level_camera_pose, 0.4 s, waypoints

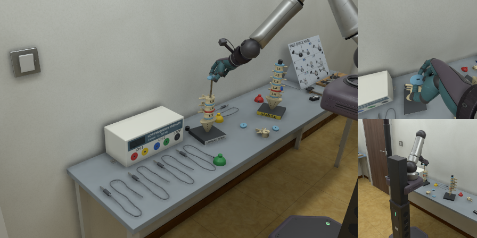R 159 531 1409, -51 86 -6, -12 0 99, 19, tips 18 23 106, 17 69 108, 6 44 68, -10 41 60, -21 40 55. Base. Camera 817, 2 46 89, 100 -4 0
R540633602449586494488500599019t500500500i500500500m500500500r500500500l500500500 B500500500

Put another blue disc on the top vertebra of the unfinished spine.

R540640602449586494488500599016t500502500i500497499l500500499
